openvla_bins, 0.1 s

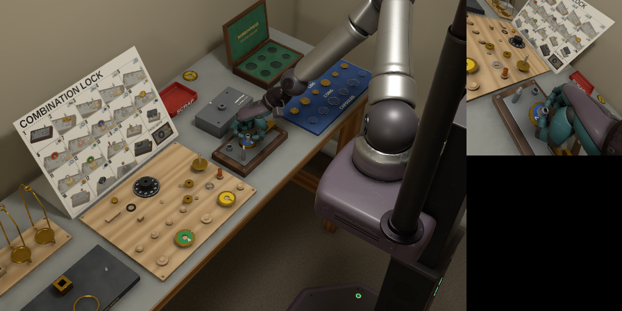R 42 -47 1780, -5 78 62, -98 -16 12, 11, tips 18 29 107, 18 64 108, 7 45 64, -10 42 57, -22 42 52. Base. Camera 1272, 0 -70 -71

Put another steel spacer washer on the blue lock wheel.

128 128 128 128 128 128 0 128 128 128 128 128 128 128 128 128 128 128 128 128 128 128 128 128 128
